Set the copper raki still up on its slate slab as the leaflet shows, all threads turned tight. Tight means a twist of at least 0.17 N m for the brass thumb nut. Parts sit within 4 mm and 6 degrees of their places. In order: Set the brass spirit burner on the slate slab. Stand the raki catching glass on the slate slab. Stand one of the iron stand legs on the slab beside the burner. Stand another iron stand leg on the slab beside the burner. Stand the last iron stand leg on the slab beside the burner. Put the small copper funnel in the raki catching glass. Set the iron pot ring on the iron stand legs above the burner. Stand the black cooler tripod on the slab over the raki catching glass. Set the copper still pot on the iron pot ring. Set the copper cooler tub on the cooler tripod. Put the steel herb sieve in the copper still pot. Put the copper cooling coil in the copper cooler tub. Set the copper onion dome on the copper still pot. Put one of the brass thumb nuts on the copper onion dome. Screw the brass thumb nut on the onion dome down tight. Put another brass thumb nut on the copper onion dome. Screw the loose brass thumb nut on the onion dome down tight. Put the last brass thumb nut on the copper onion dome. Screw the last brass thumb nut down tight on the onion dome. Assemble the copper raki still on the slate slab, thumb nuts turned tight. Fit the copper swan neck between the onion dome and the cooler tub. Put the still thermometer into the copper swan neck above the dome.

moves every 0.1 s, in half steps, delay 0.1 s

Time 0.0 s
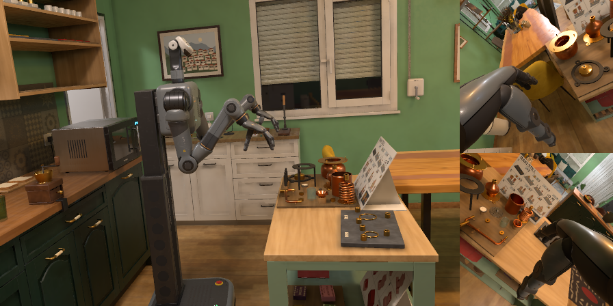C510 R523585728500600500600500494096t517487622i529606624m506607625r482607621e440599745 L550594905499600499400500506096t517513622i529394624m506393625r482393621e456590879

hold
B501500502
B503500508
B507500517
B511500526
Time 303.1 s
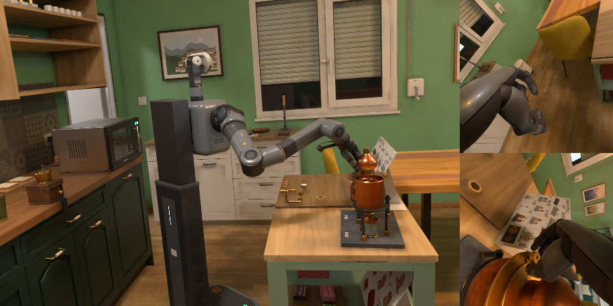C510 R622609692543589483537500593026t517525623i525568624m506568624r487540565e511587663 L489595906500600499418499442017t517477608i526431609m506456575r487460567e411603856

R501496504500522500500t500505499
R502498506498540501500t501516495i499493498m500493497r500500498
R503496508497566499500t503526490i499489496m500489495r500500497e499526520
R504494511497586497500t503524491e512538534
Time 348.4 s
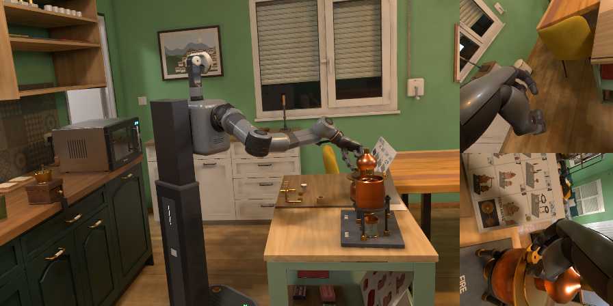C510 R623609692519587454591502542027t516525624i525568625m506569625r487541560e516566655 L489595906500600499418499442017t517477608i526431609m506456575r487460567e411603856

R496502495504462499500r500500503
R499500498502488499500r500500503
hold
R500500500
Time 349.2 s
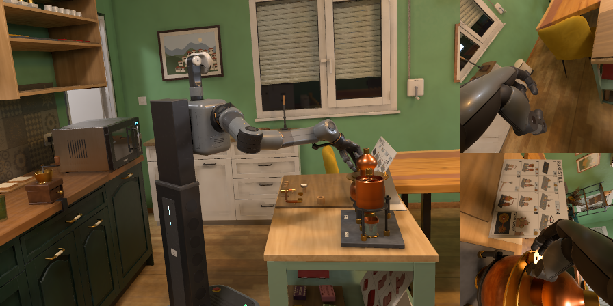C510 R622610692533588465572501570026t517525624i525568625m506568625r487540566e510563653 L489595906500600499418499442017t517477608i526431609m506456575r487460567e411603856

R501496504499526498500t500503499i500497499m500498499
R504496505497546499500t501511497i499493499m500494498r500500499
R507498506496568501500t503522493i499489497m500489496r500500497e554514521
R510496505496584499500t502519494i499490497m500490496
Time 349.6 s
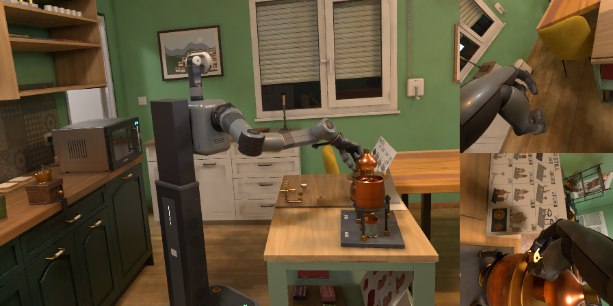C510 R622609692525587459584501554019t516529623i525564624m506565624r487540567e512566654 L489595906500600499418499442017t517477608i526431609m506456575r487460566e411603856

R510494503495590498500t503516495i499492498m500491497r500500497
R509494501495592498500i500494498r500500497
R508500499496594499500t505516496
R506502498496576499500t505514497i500496499m500493498r500500497
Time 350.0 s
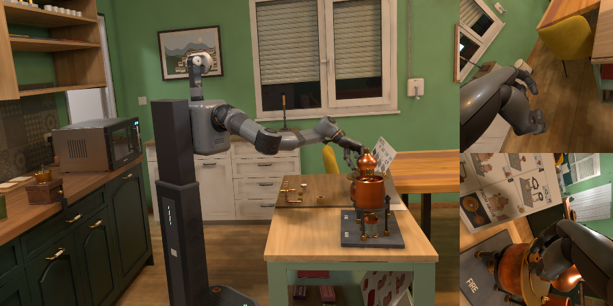C510 R623609693495586449600502493017t514529623i525562624m506564624r487540563e530567662 L489596906500600499418499442017t517477608i526431609m506456575r487460567e411603856

R501502497496540501500t504510498i500499500m500494498
R496500495t503506498i500501500m500496498r500500497 L501498497
Rt502505498i500501500m500496498r500501497
Rt502504499m500496499r500501498
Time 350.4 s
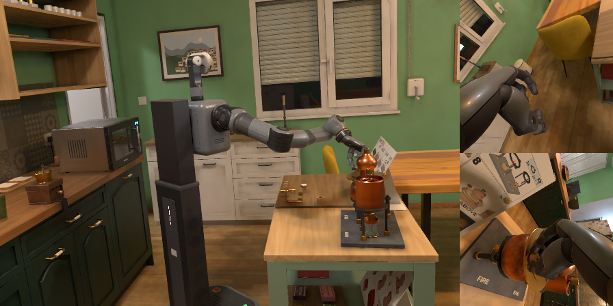C510 R624609693477584451591501459016t516530623i525561624m506565625r487540560e541568670 L489596907500600499418499442017t517477608i526431609m506456575r487460567e411603856

R498502501t501506499i500499500m500495499r500502499 L498500501
R499502498t500504499m500497499r500500501 L498500501
R498504494502496499500t500501500i500499500m500500499
R496504495502488499500t500499500i500501500m500501500
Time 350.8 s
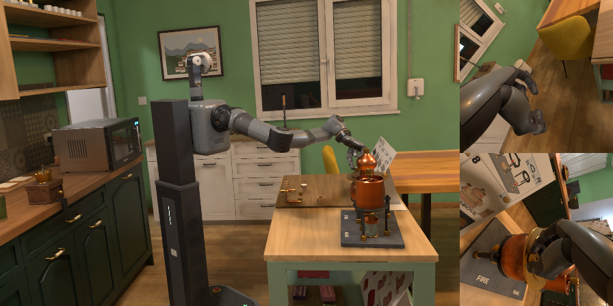C510 R624609693477584451591501459018t517529623i525562624m506565625r487542558e540568670 L489596907500600499418499442017t517477608i526431609m506456575r487460567e411603856

R494502496504470499500t500499500i500502500m500502500
R492502495508448499500t500498500i500503500m500503500
R492498495513426500500i500503500m500503500
R492496495515414501500t500499499i500503500e404500448
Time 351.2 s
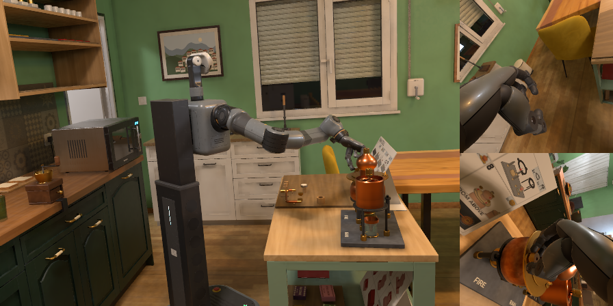C510 R623609692485586450596501474021t517527623i525564624m506566624r487541558e533567664 L489596907500600499418499442017t517477608i526431609m506456575r487460567e411603856

R492496495515408501500i500501500e405498456
R492496496514406503500
R496494499515406505500 L498500501
R498494501514408508500
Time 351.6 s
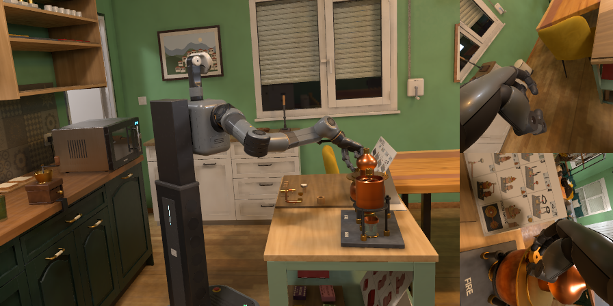C510 R622610691515591462590503543025t517526623i525567624m506568624r487541558e515567655 L489595906500600499418499442017t517477608i526431609m506456575r487460567e411603856

R498498494512414509500t500499501i500501500r500499503 L500500500
R497502491509426507500i500502500r500499505 L502500499
R499500496507456502500r500499505
Rr500500504
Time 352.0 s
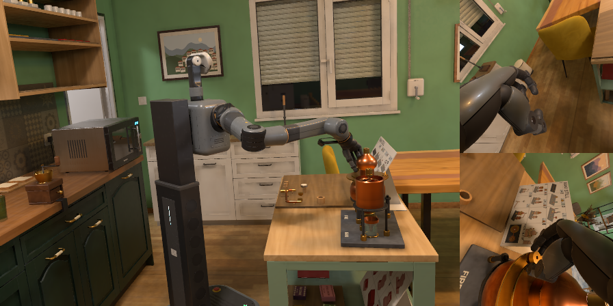C510 R622609691526595484549501587026t517525623i525567624m506569624r487540561e514561654 L489595906500600499418499442017t517477608i526431609m506456575r487460567e411603856

R500500500
hold
Rt500504500i500498500m500496500r500500502
Rt500505500i500497500m500495500
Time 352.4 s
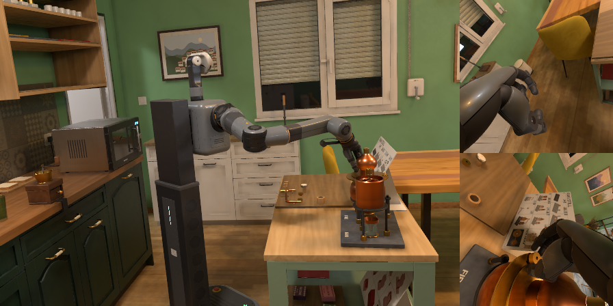C510 R622609692528595487543500590027t517525623i525568624m506568624r487540565e515562654 L489595906500600499418499442017t517477608i526431609m506456575r487460567e411603856

R502500499
Rt500504500i500497501m500495500
Rt500499500i500497501m500499500
Ri500496500
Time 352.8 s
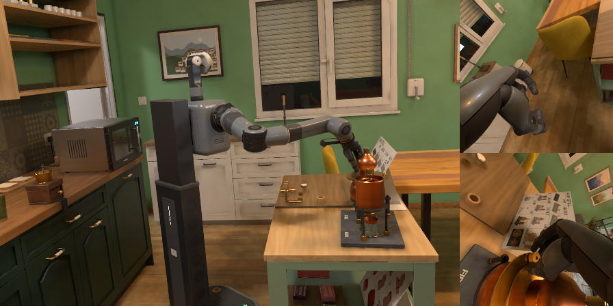C510 R622609691527595487543500590020t517528624i525565625m506564625r487540566e515562654 L489595906500600499418499442017t517477608i526431609m506456575r487460567e411603856

Ri499494500m500501500
Rt501513497i500494498m500494498
Rt503529490i499488495m500486494r500500497
Rt504533487i499486494m500485493
Rt503531488i499485495r500500497
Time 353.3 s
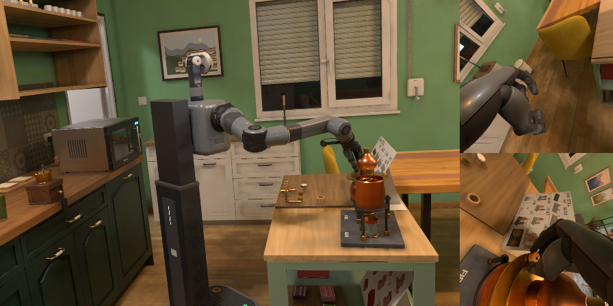C510 R622609691528595487543500590016t517529623i525562624m506562624r487540565e515562654 L489595906500600499418499442017t517477608i526431609m506456575r487460567e411603856

Ri499485495r500500497
Rr500500497
R500500500500502500500t504532486i499483493m500484492r500500497
R500500500500504500500t504536483i498481492m500482491r500500497
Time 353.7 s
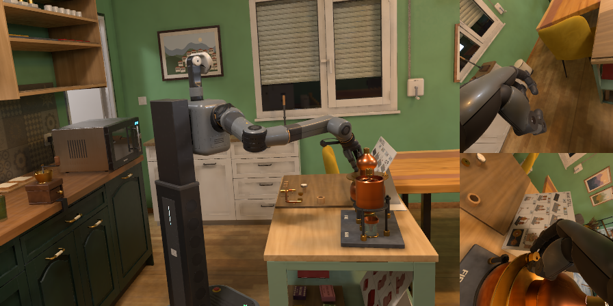C510 R622609691527595487543500590016t517530623i525562625m506562624r487540562e515562654 L489595906500600499418499442017t517477608i526431609m506456575r487460566e411603856

R501500502500508500500t505538482i498480492m500481491
R501500504500516500500m500481490r500501497
R504500505500530500500t506540480i498479492m500480490
R504500505498542501500
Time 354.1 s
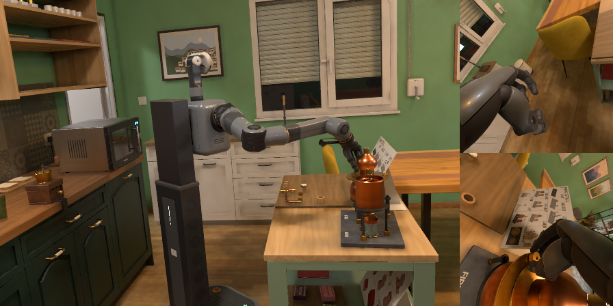C510 R622609691526595485549500587015t516530623i525562624m506562624r487541559e514562654 L489595906500600499418499442017t517477608i526431609m506456575r487460567e411603856

R504498505500548500500i498480492r500501499
R504500505499548498500
R503498503499550498500
R505498502500550500500
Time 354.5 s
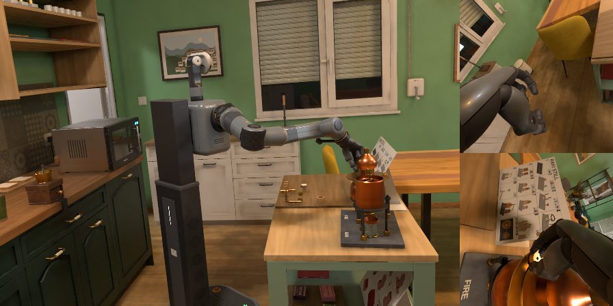C510 R622610692519595476578501563015t513530623i525560624m506562624r487542557e513561653 L489595906500600499418499442017t517477608i526431609m506456575r487460566e411603856

R504500501500550500500t511541479i499482492r500501500
R503500501497544499500
R500500500497526499500
L500500500
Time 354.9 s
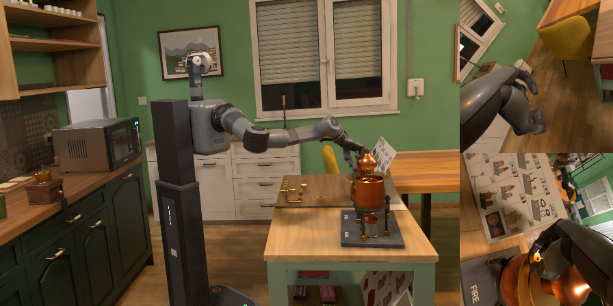C510 R623610693510595470594501535015t511530623i525559624m506562624r486543557e516563655 L489595906500600499418499442017t517477608i526431609m506456575r487460567e411603856

Rt514542479i499484493
hold
R499498498500504500500
R499498498500516500500
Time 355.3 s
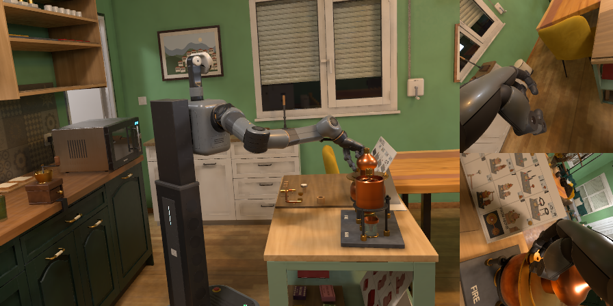C510 R623610692510595470594500534015t512530623i525560624m506562624r486543557e516563655 L489595906500600499418499442017t517477608i526431609m506456575r487460567e411603856

R499498498498522501500e514494503
R499498498498516501500
Rt514541479i499482493
hold
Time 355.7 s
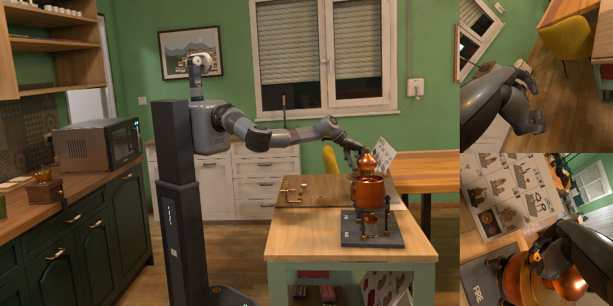C510 R623610692507595469597501523015t513530623i525560624m506562624r486543557e518563655 L489596907500600499418499442017t517477608i526431609m506456575r487460567e411603856

hold
Rt509529489i499488496m500486494
Rt501507499i500497499m500496499
Rt499499500i500500499m500501500
Rt499499500i500501500
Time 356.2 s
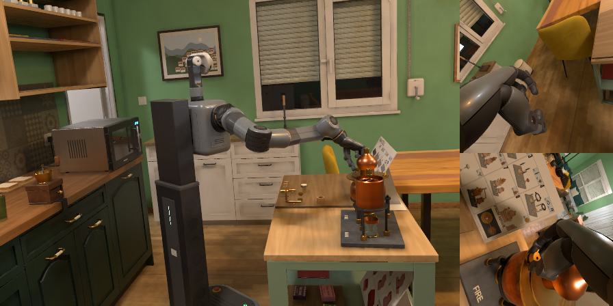C510 R623609692507595469597501523016t514529623i525561624m506563625r486543557e518563655 L489595907500600499418499442017t517477608i526431609m506456575r487460567e411603856

Rt500498499i500502500m500501499
Rt500498499i500502500m500502499
Rt501494500i501506500m500506500r500499502
Rt502496500i501507500m500506500r500498506
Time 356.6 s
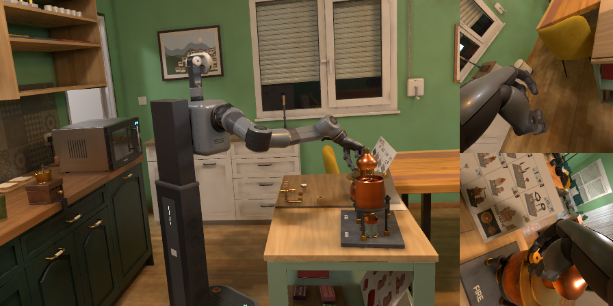C510 R623609692506595469597501523021t513527623i525564624m506566624r486543557e518563655 L489595906500600499418499442017t517477608i526431609m506456575r487460567e411603856

Ri501507500m500503500r500497507
Rt502501500i500502500m500499500r500498506
Ri500499500r500500504
R500500500m500499500r500500503
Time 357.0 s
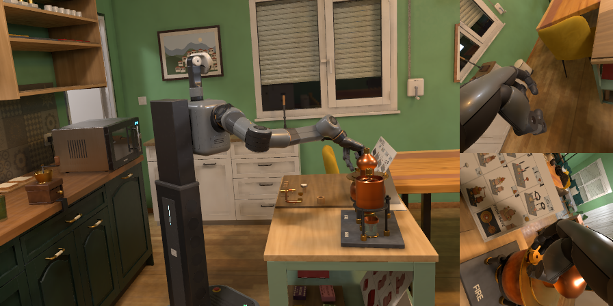C510 R623609692506595469597501523031t515523623i526571624m506570624r487540563e518563655 L489595906500600499418499442017t517477608i526431609m506456575r487460567e411603856

hold
hold
Rt501500500
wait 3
R500496500
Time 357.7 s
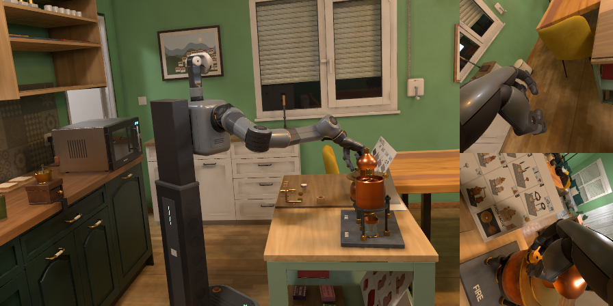C510 R623609692506595469597501523028t517525623i526569624m506569624r487540566e518563655 L489595906500600499418499442017t517477608i526431609m506456575r487460567e411603856

R500486500
R500476500
R500472500
R498476501
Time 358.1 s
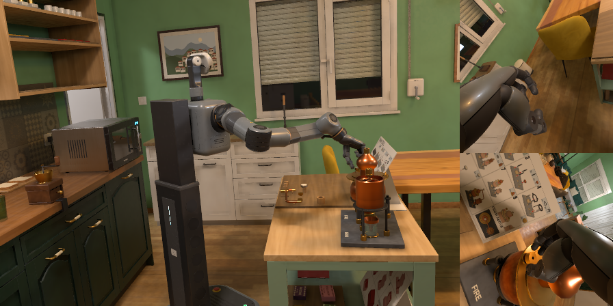C510 R623606692507595469597501523028t517525623i526569624m506569624r487540566e518562655 L489595906500600499418499442017t517477608i526431609m506456575r487460567e411603856

R500486500
R500496500
hold
hold
R500496500 L500496500
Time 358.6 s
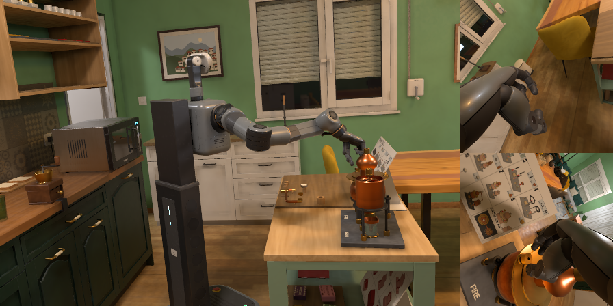C510 R623603692506595469597501523028t517525623i526569624m506569624r487540566e518562655 L489595906500600499418499442017t517477608i526431609m506456575r487460567e411603856

R500486500e500482500 L500486500e500484500
R500470500e500466500 L500470500e499468498
R500456500e500456500 L500458500e499458498
R498448501e500456500 L497448499e501454504
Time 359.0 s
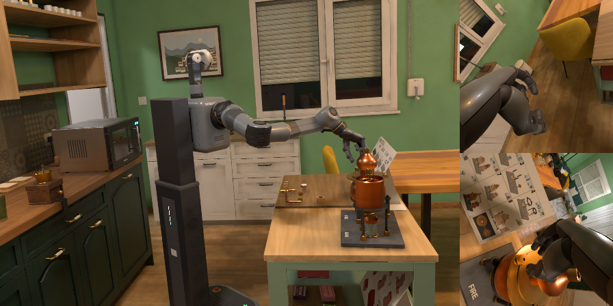C510 R623599692506595469597501523028t517525623i526569624m506569624r487540566e519558655 L489591906500600499418499442017t517477608i526431609m506456575r487460567e411599856

R498448501e500456500 L500448500e501454504
R500454500e500456500 L500454500e501456502
R500456500e500458500 L500458500e500458500
R500460500e500458500 L500460500e500460500
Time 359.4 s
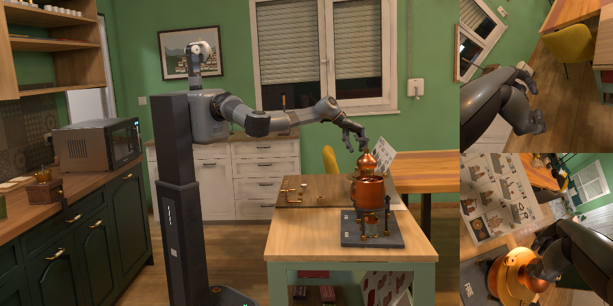C510 R623588692506595469597501523028t517525623i526569624m506569624r487540566e519548655 L489580906500600499418499442017t517477608i526431609m506456575r487460567e412590857

R500460500e500460500 L500460500e500460500
R500460500e500460500 L500460500e500460500
R500460500e500460500 L500460500e499460498
R500466500e500458500 L500468500e496462495
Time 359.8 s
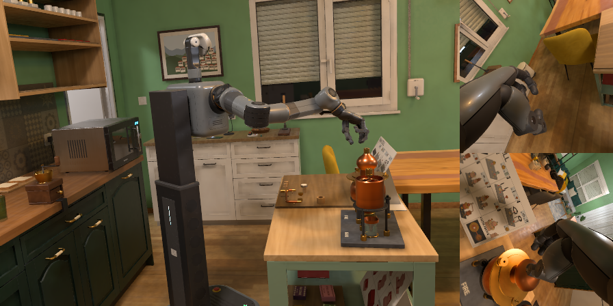C510 R623579692506595469597501523028t517525623i526569624m506569624r487540566e519540655 L489571906500600499418499442017t517477608i526431609m506456575r487460567e412581857

R500480500e500468500 L500480500e495472493
hold
hold
L500500500
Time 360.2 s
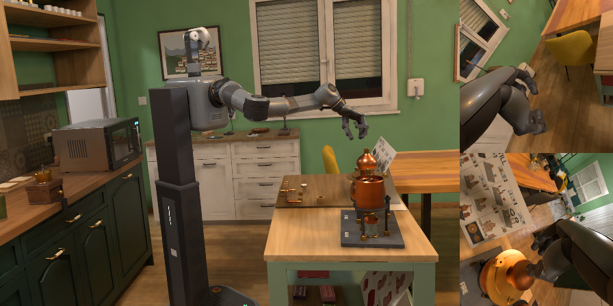C510 R623576692506595469597501523028t517525623i526569624m506569624r487540566e519533655 L489568906500600499418499442017t517477608i526431609m506456575r487460567e411575856

hold
hold
R486518514503498501500t500495500i500504500m500505500
R471540530507498502500
R459558545510498503500
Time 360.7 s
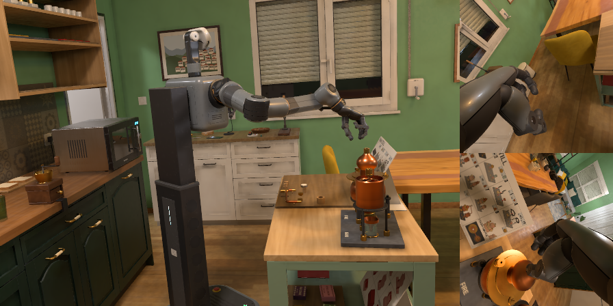C510 R623576692507595469597501523028t517524623i526569624m506569624r487540566e518534655 L489568906500600499418499442017t517477608i526431609m506456575r487460567e411575856

R452570554510498503500m500501500
R447576558511498502500
R447576558512496504500
R447576558512496504500e480528503
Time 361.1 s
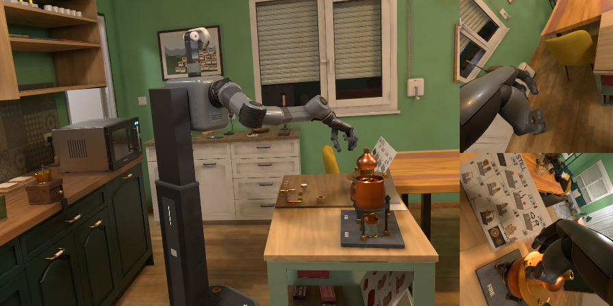C510 R612592704505597476597501525037t517520623i526573624m506574625r487540566e513540655 L489568906500600499418499442017t517477608i526431609m506456575r487460567e411575856

R447576558512498504500
R446576556512498504500
R447576558514498503500
R447578558514498503500
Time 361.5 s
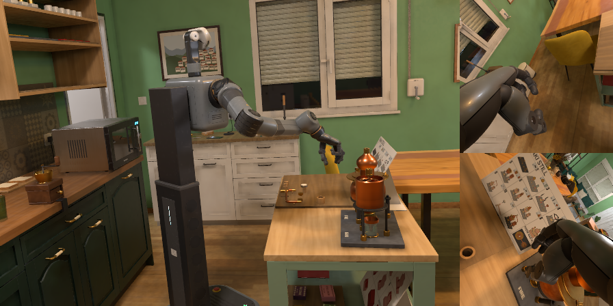C510 R600608717503599485596502527037t517520623i526573624m506574624r487540566e510548657 L489568906500600499418499442017t517477608i526431609m506456575r487460567e411575856

R449576557512496504500
R448576555512496504500
R448576555512498504500
R446578556512498504500
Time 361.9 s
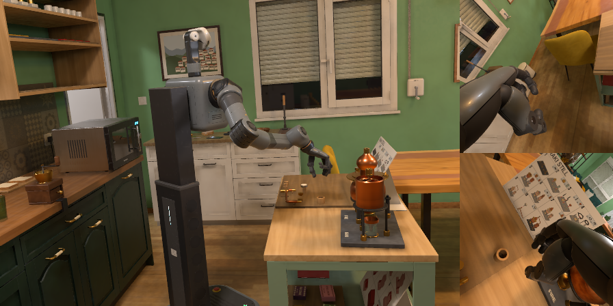C510 R589625730500600494596502529037t517520623i526573624m506574624r487540566e504559662 L489568906500600499418499442017t517477608i526431609m506456575r487460567e411575856

R447576558512498504500
R449576557512498504500e470544534
R450574555511496502500e471540536
R456562544510496503500e473532531
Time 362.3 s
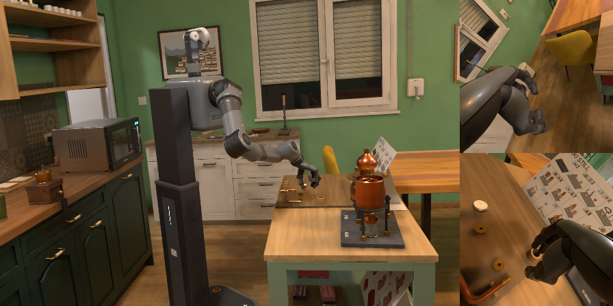C510 R577642743497600503595502531037t517520623i526573624m506574624r487540566e497570669 L489568906500600499418499442017t517477608i526431609m506456575r487460567e411575856

R469544533507498502500e479524525
R483524517504500501500
hold
hold
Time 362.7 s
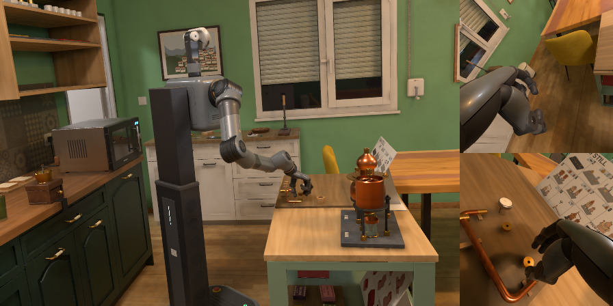C510 R570652751496600508595501532037t517520623i526573624m506574624r487540566e493575675 L489568906500600499418499442017t517477608i526431609m506456575r487460567e411575856

hold
hold
hold
R500514500t500502500i500499500m500497500
R501526502t500504500i500496500m500495500
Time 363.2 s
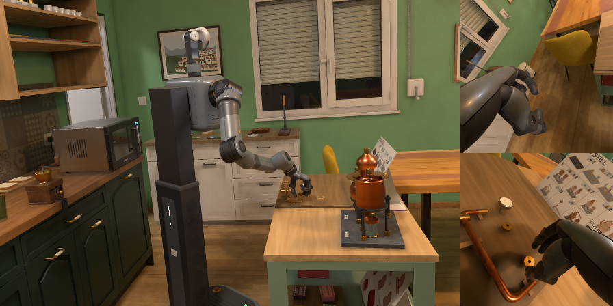C510 R570652751496600508595501532037t517520623i526573624m506574624r487540566e493575675 L489568906500600499418499442017t517477608i526431609m506456575r487460567e411575856

R499530503m500495500
R498526501t500504500i500496500m500495500
R498516501i500496500m500495500
Rt500503500m500495500
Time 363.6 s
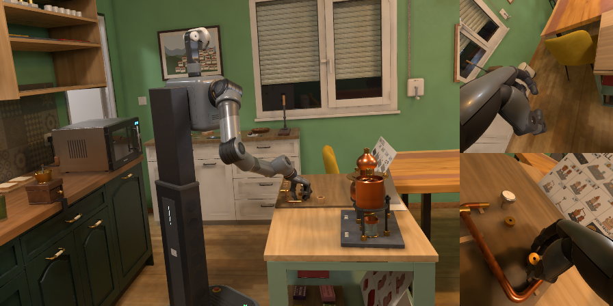C510 R570657751496600508595501532029t517524623i526569624m506568625r487540566e492577677 L489568906500600499418499442017t517477608i526431609m506456575r487460567e411575856

Rt500503500i500496500m500495500
Rt500503500i500496500m500495500
Rt500503500m500495500
Rt500499500i500496500m500501500
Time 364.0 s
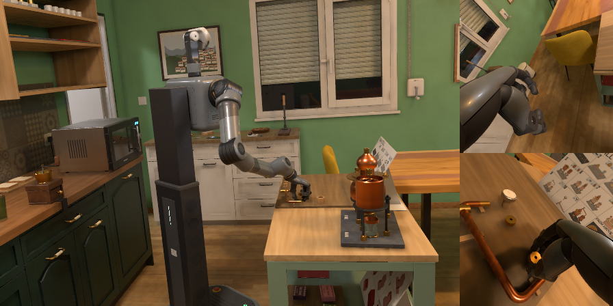C510 R569658751496600508595501532021t517526623i525565624m506563625r487540566e492577678 L489568906500600499418499442017t517477608i526431609m506456575r487460567e411575856

Ri500496500m500501500
Rt500501500i500501500m500499500
Rt500507499i500500499m500496499
Rt501512498i500498499m500494498r500500497
